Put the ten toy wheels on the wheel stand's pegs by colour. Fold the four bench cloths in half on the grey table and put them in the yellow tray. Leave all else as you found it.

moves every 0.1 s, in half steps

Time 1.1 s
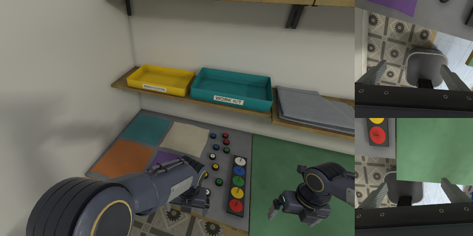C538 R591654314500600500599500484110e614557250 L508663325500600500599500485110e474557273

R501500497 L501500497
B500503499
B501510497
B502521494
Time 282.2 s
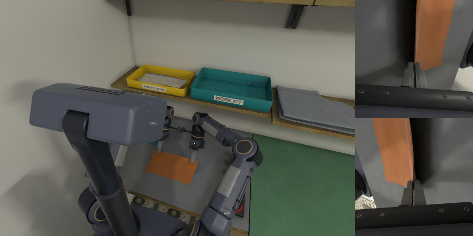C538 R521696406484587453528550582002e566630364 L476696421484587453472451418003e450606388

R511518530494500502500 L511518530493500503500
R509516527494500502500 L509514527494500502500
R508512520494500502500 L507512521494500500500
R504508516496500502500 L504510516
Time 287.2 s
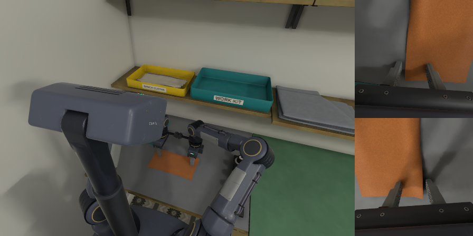C538 R523703412499600497532503595048e568619354 L478703427499600498468497405049e445596376

R499502498500500500497 L499502498499500498497
R498502496500500500493 L498502496501500497492
hold
L499502498
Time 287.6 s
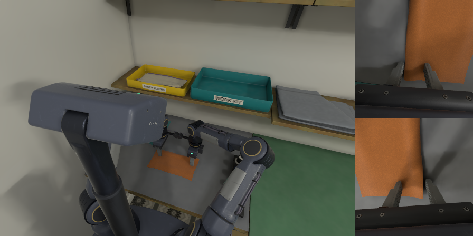C538 R523703411499600497532503595048e568619354 L478703427500600498468498405041e444596376

hold
R500502500502500499497
R500502500502500499493 L500504500500502500494
R501502502
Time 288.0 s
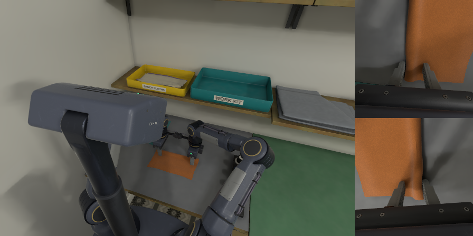C538 R523703411499600497532503595035e568619354 L478703427499600498468497405036e444596376

hold
hold
R501504502500500500495 L501504502502500499495
R502504504
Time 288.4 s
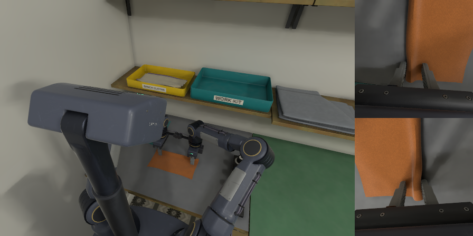C538 R523703411499600497532503595031e568619354 L478703427499600497467497406032e444596376

R502502506502500499494 L500504504500500500494
R502502506 L500504506
R502504506502500499495 L500502504502500499494
R502504506 L502502506
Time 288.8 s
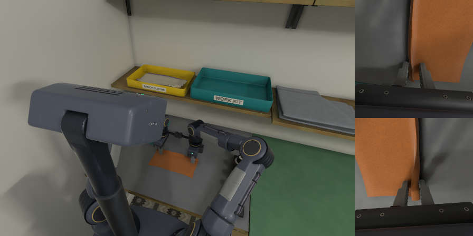C538 R523703412499600497532503595021e568619354 L478703428499600497467497406021e445597377

R502504506500500500493 L502504504500500500494
R502504506 L500504506
hold
R502504504502500499500
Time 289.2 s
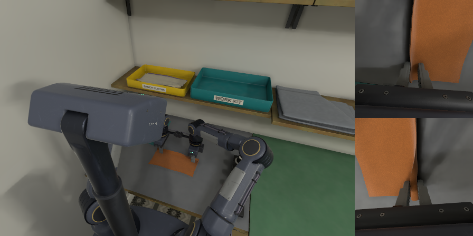C538 R523702413499600497532504595015e568620355 L479703429499600497467497406016e445597378

hold
hold
hold
R500500500 L500502500502498499500
R500498500504500500500 L500502500502498499496
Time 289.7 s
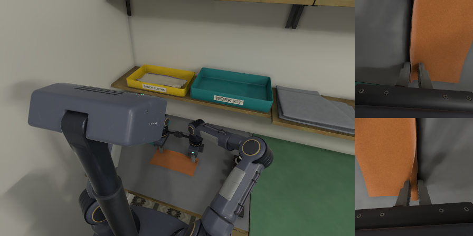C538 R523702413499600497532503595014e568620355 L479703429499600498468497405016e445597377

R500496500 L499502503
R500494500502500499497 L500502504502500499492
R500494500 L502502504502500499492
R500494500500500500494 L501502502
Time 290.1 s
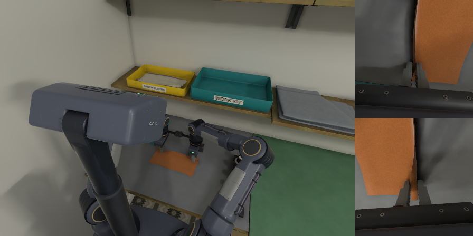C538 R524702413499600498533502595014e568619354 L479702430499600498468498405007e445597377

R500496500 L501500502
R501498502500500500494 L499500503
L499498503499500498495
R498500501500500500495 L501498502
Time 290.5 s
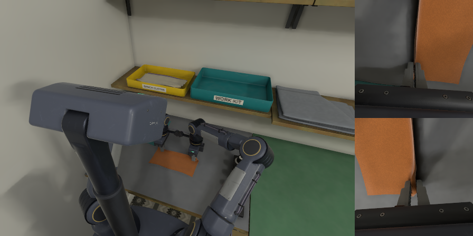C538 R524701414499600498533502595010e568619354 L479702430500600498468498405003e445597378

R499500503500500500495 L501498502500500500500
R501500502500500500495 L500498500
hold
R499498498
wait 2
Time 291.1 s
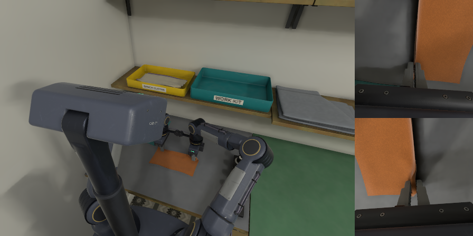C538 R524701414499600498533502595010e568619355 L479702431500600498468498405003e445597378

hold
R499492498502500499500 L499492498502500499500
R499484498504500498500 L498484496
R498474496506498498500 L498474494504500498500
R498464496507498497500 L497464493508500499500
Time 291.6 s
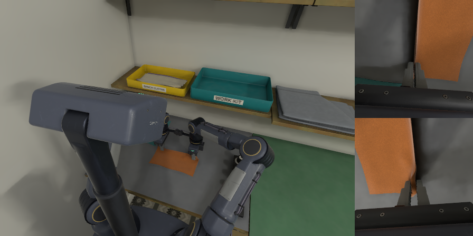C538 R524698414500600501532500595010e567617353 L479699430500600499468500405003e444596376

R499456492511500495500 L495456489512500497500
R497452488517500493500 L495450487516500496500
R495450487521500493500 L496448484519500494500
R495450487521500493500e497466458 L496450484521500493500
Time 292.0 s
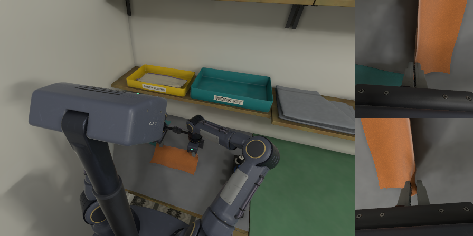C538 R523689412504599512531487594010e566609345 L478689428503599511468511406003e437590367

R496450484521500493500e497468456 L494448485523500493500
R496450484520500492500 L494448485523500493500
R495448487521500493500 L495448487523500493500
R495446487523500493500 L496448486523500493500
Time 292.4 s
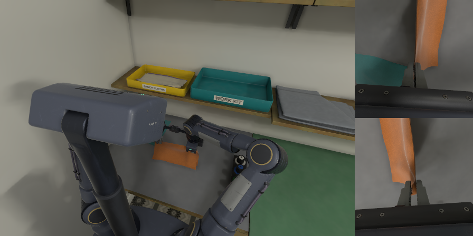C538 R522678410509596527530471591010e565602335 L477678425509596527469529409003e427585356

R497448488523500493500 L496448486521500493500
R495450489520500492500 L495448489521500493500
R495454489517500493500 L496452491519500494500
R496460491516500496500 L496460491517500493500
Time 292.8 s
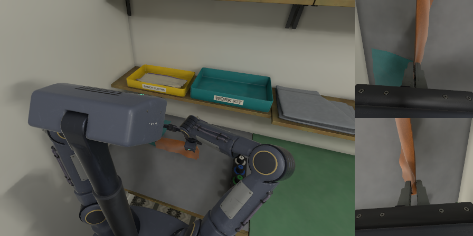C538 R521668408514590542528456585010e562596325 L477668423514590541471544415003e417584348

R497470493512500497500 L497470493513500495500
R498480494507500497500 L498480494507500497500
L498488496
R501496497502500499500 L499496498503500501500
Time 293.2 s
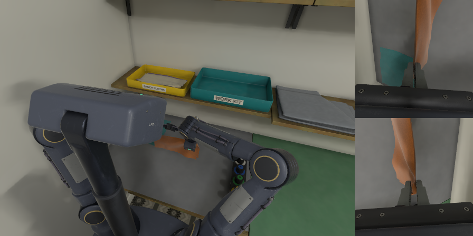C538 R521663407516587547527450582010e560594321 L476663422516587547472550418003e412585346

hold
hold
hold
L499498498
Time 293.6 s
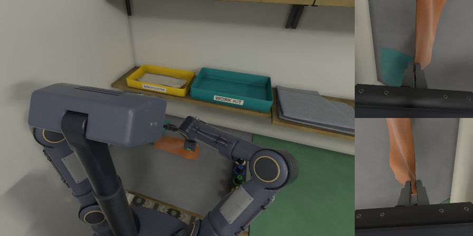C538 R521663407516586548527450582010e560594320 L476663422516587548472550418003e412585346

R499494498 L499494498e505494496
R499486498e504490505 L499486498e505486496
R499476498e504480505 L499476498e502476499
R499468498e502470504 L499468498e500468500
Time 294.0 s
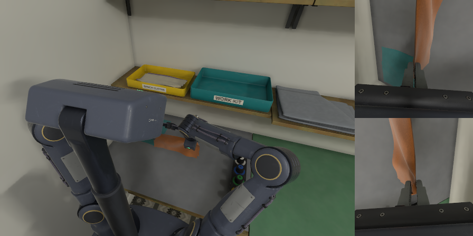C538 R521660407516587547527450582010e561591320 L476660422516587548472550418003e412582345

R499460498e500462500 L499460498e500460500
R499452498e499458498 L499452498e499458498
R499446498e498456496 L499444498e496458500
R499446498e499456498 L499446498e496458500
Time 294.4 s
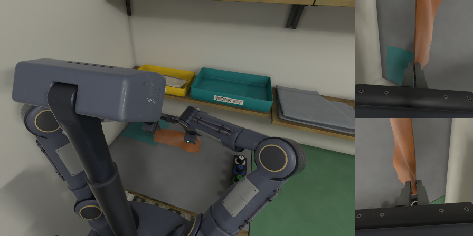C538 R521650407516587548527450582010e560582320 L476650422516587548472550418003e411573345

R499454498e500458500 L500456500e500458500
R500458500e501458502 L500458500e502458499
R499460498e501460502 L499460498e502458499
R499460498e501460502 L499458498e500460500
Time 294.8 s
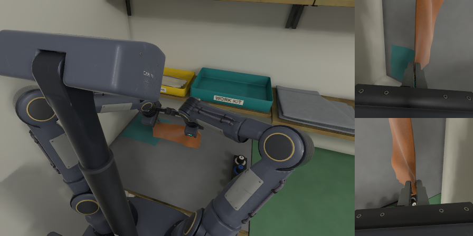C538 R521641407516587547527450582010e560574320 L476641422516587548472550418003e411564345

R499458498e500458500 L499458498e500458500
R499456498e500458500 L499456498e500458500
R499458498e501458502 L499458498e502458499
R501458497e500458500 L499456498e502458499
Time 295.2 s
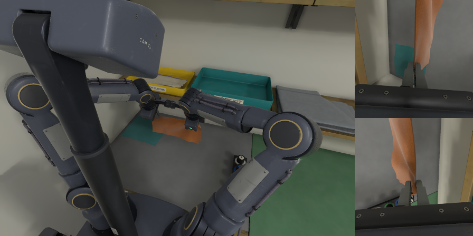C538 R521632407516587547527450582010e560564320 L476632422516587548472550418003e411555345

R501460497e501458502 L499460498e502458499
R499456498e501458502 L499456498e500458500
R499456498e501458502 L499458498e501458502
R499456498e500458500 L499456498e500458500
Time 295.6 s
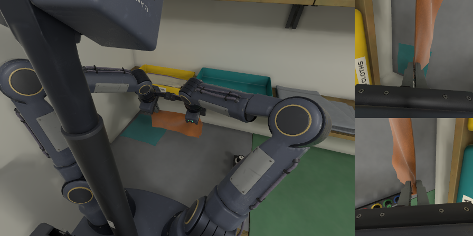C538 R521623407516587547527450582010e560556320 L476623422516587548472550418003e411546345

R499456498e500458500 L499456498e500458500
R499456498e500458500 L499456498e500458500
R499458498e501460502 L499458498e502458499
R499458498e501458502 L499456498e500458500
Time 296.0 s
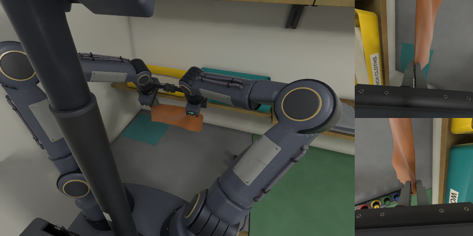C538 R521614407516587547527450582010e560547320 L476614422516587548472550418003e411537345

R499456498e500458500 L499456498e500458500
R499458498e500460500 L499460498e500460500
R499460498e500460500 L499460498e502460499
R499460498e501460502 L499460498e502458499
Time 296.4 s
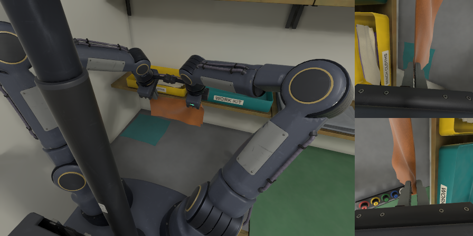C538 R521605407516587547527450582010e560538320 L476605422516587548472550418003e411529345

R498462496e501460502 L499462498e503458501
R501466497e502460504 L499466498e505458502
R501476497e502468506 L499474498e505464502
R499488498e502484504 L499486498e503482501
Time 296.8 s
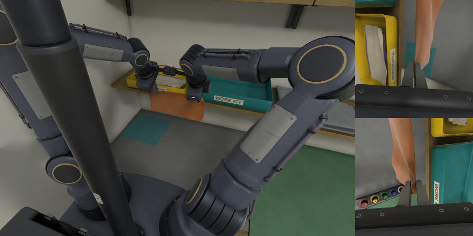C538 R521599407516587547528450582010e561530321 L476598422516587548472550418003e412520345

hold
hold
hold
hold
hold
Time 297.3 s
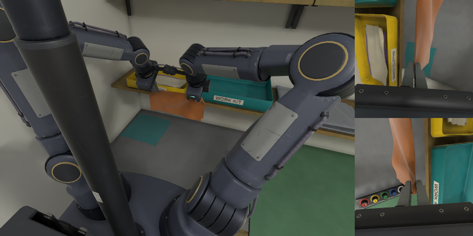C538 R521598407516587547527450582010e561529321 L476598422516587548472550418003e412520345

R500492504502500499500 L498492505
R496484512 L496486512504500498500
R493476525506500498500 L495478524506500498500
R491466536507502497500 L491468536507500497500
